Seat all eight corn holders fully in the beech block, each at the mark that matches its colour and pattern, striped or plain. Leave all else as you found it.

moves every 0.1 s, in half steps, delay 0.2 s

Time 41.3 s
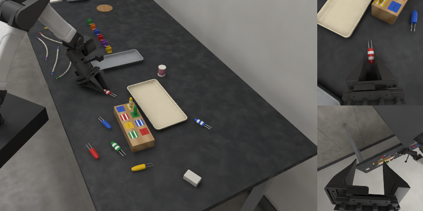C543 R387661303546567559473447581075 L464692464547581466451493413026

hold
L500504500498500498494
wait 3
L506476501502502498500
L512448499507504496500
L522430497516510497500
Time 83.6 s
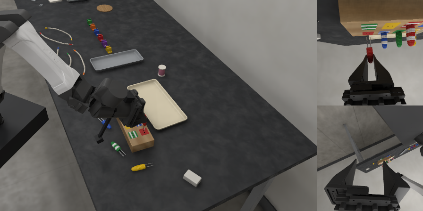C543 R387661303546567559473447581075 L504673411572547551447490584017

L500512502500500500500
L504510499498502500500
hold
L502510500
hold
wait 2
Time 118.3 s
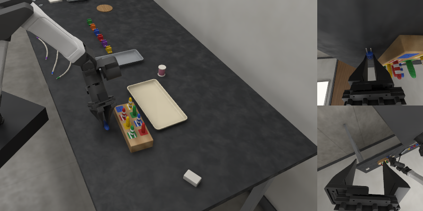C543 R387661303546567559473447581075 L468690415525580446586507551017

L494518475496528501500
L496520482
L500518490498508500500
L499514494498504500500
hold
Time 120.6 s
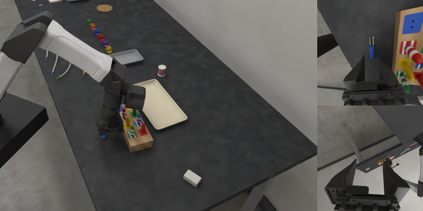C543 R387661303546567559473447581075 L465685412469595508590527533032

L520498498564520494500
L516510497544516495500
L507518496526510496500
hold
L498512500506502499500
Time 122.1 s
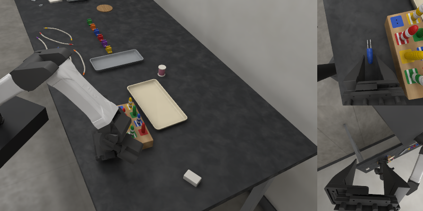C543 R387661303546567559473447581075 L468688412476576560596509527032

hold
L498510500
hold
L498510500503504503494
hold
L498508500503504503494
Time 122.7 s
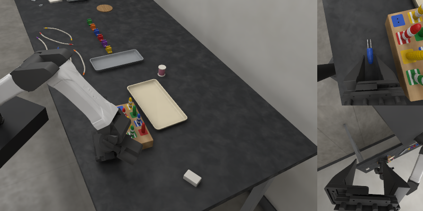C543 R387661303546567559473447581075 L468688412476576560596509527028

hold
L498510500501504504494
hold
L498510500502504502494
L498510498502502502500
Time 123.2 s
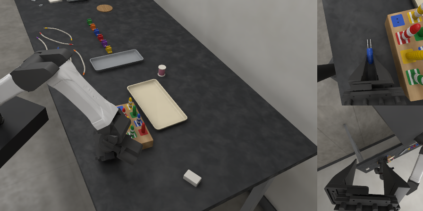C543 R387661303546567559473447581075 L468688413476576560596509527017

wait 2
L499486504499496494500
L500464508495488487500
L505450511492478471500
L508448517488466455500
L509454525485454442500
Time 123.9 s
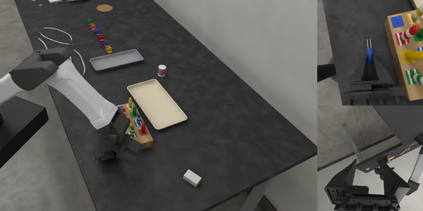C543 R387661303546567559473447581075 L468687413477577560596507528017

L510460527482448436500
L510468528481444432500
L510470527479444433500
L510474527477444433500
L510472527475444434500
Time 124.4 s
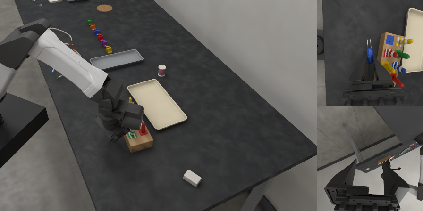C543 R387661303546567559473447581075 L471678419499590544571470564017

L510474528475446432500
L513474530475446432500
L513476530473448432500
L517476531471450431500
L517476531470452429500
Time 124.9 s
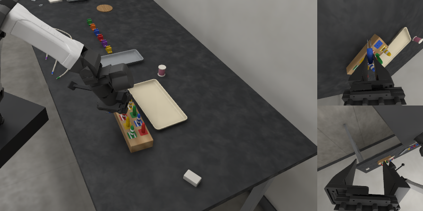C543 R387661303546567559473447581075 L474674424529589534522459589017

L519478531470454429500
L517484529474460436500
L512494528479470449500
L505516521483480469500
L497534515488488484500
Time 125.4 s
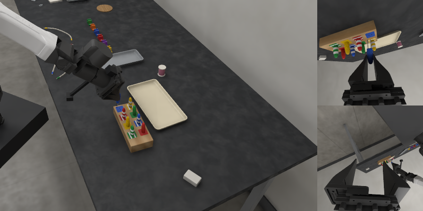C543 R387661303546567559473447581075 L479670432562571534469482593017

L496534511
L496528509498498500500
hold
L496514501498500502500
hold
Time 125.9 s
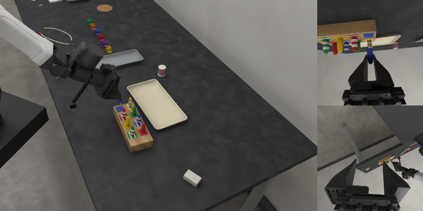C543 R387661303546567559473447581075 L479674435569564535459494591017

hold
L500510500
L504508499500502500500
hold
L504504501
L504506499
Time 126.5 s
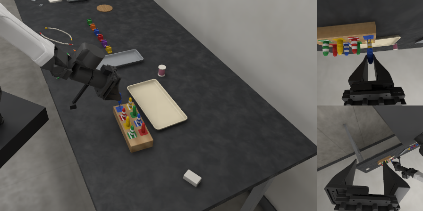C543 R387661303546567559473447581075 L480675435568564535459494591017

hold
hold
hold
L500510500498500502500
L498516498499500504500
L499522496
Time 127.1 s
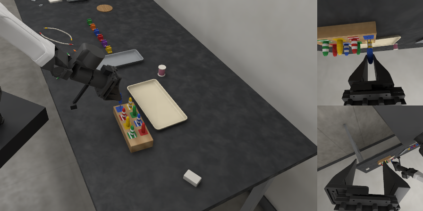C543 R387661303546567559473447581075 L480675435568564535459494591017

L498524500499500506500
L496524499499500506500
L493522497499500506500
L489520498500500508500
L487518497498500509500
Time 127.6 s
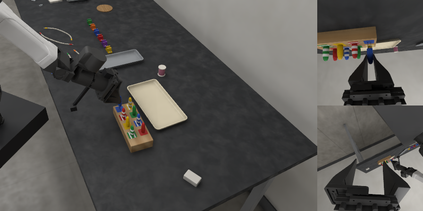C543 R387661303546567559473447581075 L479679435566567534459494591017

L487518497
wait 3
L489524494500500502500
L492532492502498498500
L490536492500498498500
L490534492
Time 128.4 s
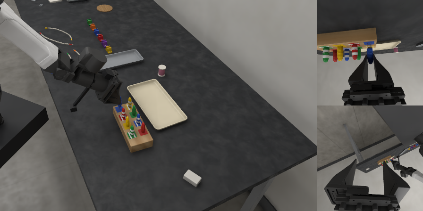C543 R387661303546567559473447581075 L479679435566567534459494591017

L490530492498500502500
L492526493
L490522494
L490522492
hold
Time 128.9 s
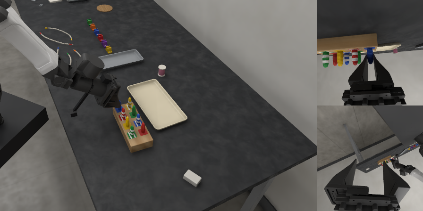C543 R387661303546567559473447581075 L479683435568564536458494591017

hold
L497508497498500502515
L502496500500500498500
L504494499
hold
L506492499
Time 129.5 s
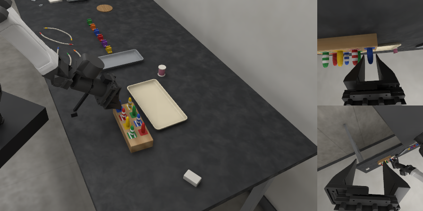C543 R387661303546567559473447581075 L479683435568564536458494591032

L506492499
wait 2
L502468498501500496500
L499446496501500494500
L496426501
L496426511500498498500
L501450533497496507500
L510478563495494515500
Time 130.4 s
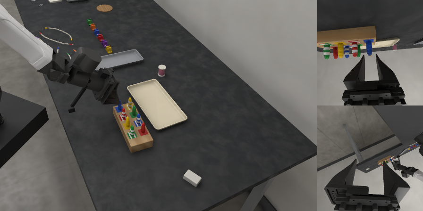C543 R387661303546567559473447581075 L478675435569563536458494590032

L521502598492490518500
L534520619490488521500
L537534631490486521500
L536544636488484521500
L534552636486484519500
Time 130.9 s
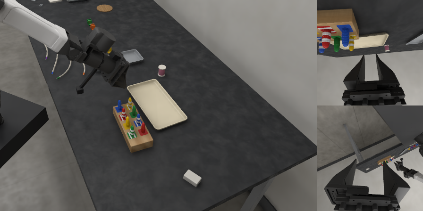C543 R387661303546567559473447581075 L483672453559572537452494587032

L535556634486486519500
L529560616487488517500
L520560594489488515500
L510558565490492510500
L504554538493496508500
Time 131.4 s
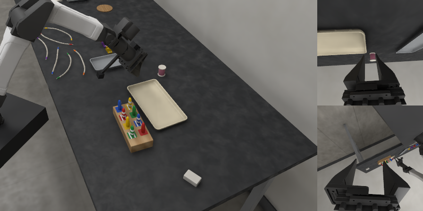C543 R387661303546567559473447581075 L492683484544582536442496581032

L504552509497500505500
L507550492498504502500
L508540488
L510530479498506500500
L516510472500508500500
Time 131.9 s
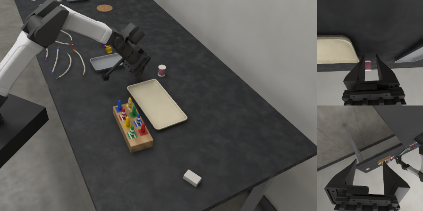C543 R387661303546567559473447581075 L494692488542584535441496581032

L521494467502508498500
L520492461502510500500
L519490457500510500500
L523486454502512498500
L526484451502512498500
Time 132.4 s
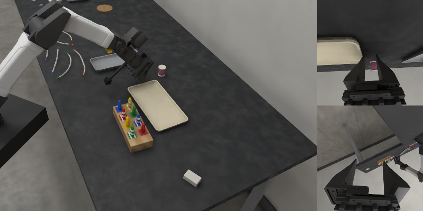C543 R387661303546567559473447581075 L498692483544583533445496583032

L528484449502512498500
L528484451502512498500
L527484453502512498500
L524486460502510498500
L518486469502508498500
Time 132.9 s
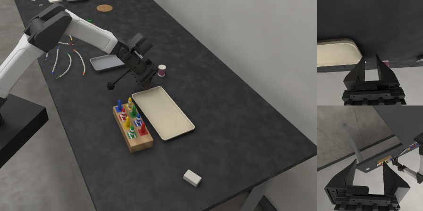C543 R387661303546567559473447581075 L503693473546584530452496587032

L513488477502506498500
hold
L506488490
hold
hold
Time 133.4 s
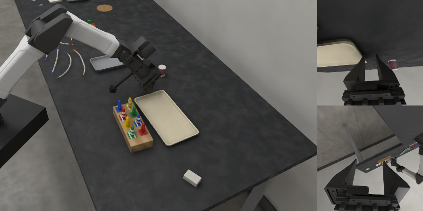C543 R387661303546567559473447581075 L505693468547584528455496589032

L501466506
L496442517501500496500
L484424510
L469410501502500498500
L448402479
L429402458
L404410445
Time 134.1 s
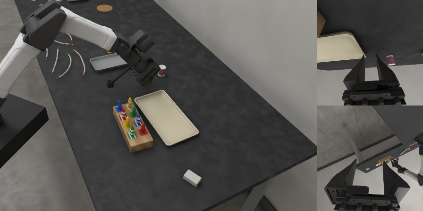C543 R387661303546567559473447581075 L502685468547584527455496589032

L393418439
L390432436
L399444438
L418462452
L439476466
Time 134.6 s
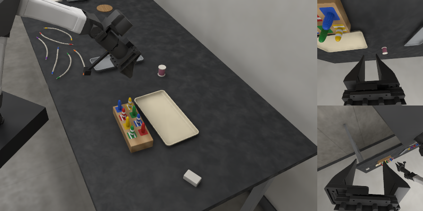C543 R387661303546567559473447581075 L483664457549582529455496589032

L463488479
hold
hold
hold
hold
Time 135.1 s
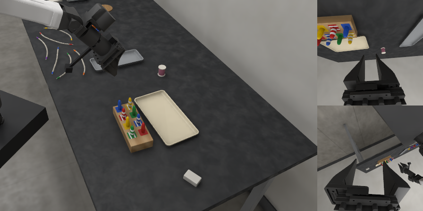C543 R387661303546567559473447581075 L472659451548583528455496589032

hold
hold
hold
hold
hold
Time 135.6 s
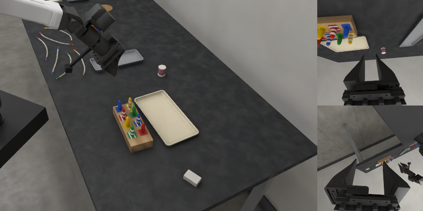C543 R387661303546567559473447581075 L472659451548583528455496589032

hold
hold
hold
hold
hold
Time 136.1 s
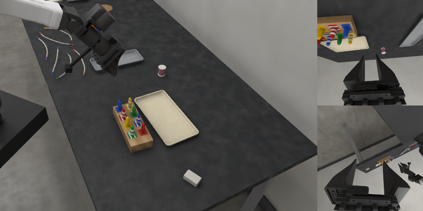C543 R387661303546567559473447581075 L472659451548583528455496589032

done
